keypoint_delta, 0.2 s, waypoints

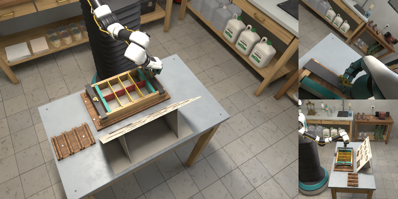R 47 854 743, 0 100 0, 87 0 49, 13, tips 15 32 125, 24 60 126, 6 59 125, -10 43 56, -22 42 51. Base. Camera 970, 3 83 56, 100 -4 0

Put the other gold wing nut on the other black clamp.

R500507501511499505489500493t501511497i499492497m500496498r500500500l500500500 B500500500
